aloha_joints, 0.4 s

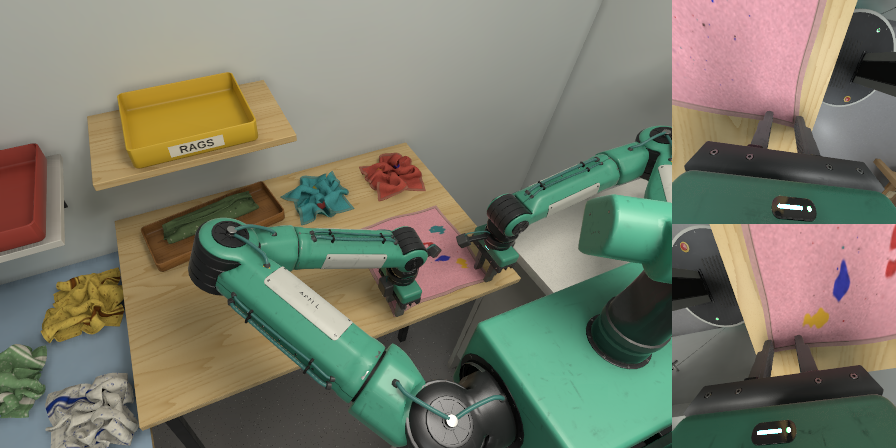R joints 94 42 -105 132 84 -78 0, 405 -142 15, 1 0 -100, 100 0 1, 32. L joints 105 33 -116 130 88 -68 5, 403 110 14, 0 0 -100, -100 -1 0, 32. Torso joints 621. Base. Camera -59 458 921, 62 -26 -74, -38 -92 1
[1.831, 0.581, -2.028, 2.269, 1.541, -1.195, 0.082, 0.29, 1.649, 0.737, -1.839, 2.303, 1.458, -1.369, -0.003, 0.29, 0.621, 0.000, 0.000, 0.000]

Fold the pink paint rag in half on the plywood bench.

[1.826, 0.580, -2.030, 2.266, 1.536, -1.193, 0.082, 0.29, 1.644, 0.734, -1.842, 2.298, 1.451, -1.366, -0.004, 0.29, 0.621, 0.000, 0.000, 0.000]
